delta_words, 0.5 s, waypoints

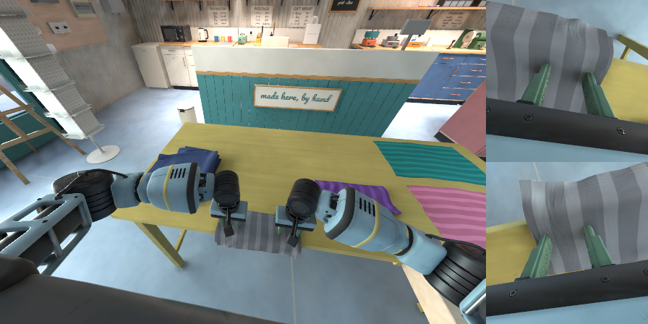R 155 553 243, 0 100 0, -99 0 15, 44. L -42 553 272, 1 100 0, -99 1 16, 45. Base. Head 9 43. Camera 1369, 0 68 73, 100 0 0

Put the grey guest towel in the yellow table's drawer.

R right 1 up 12 near 1 tipaway 0 open 1 L left 1 up 12 near 1 tipnear 1 open 1 B500500500
